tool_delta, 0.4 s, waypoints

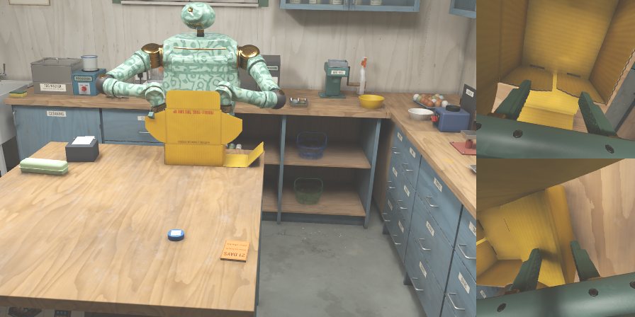R -295 663 2038, 28 96 -1, -96 28 5, 44. L -51 658 2023, 0 100 -1, 4 1 100, 72. Base. Camera 764, 1 35 94, 100 -2 0

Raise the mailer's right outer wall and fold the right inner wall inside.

R500510547475499499483 L500501507500500500500 B500500500
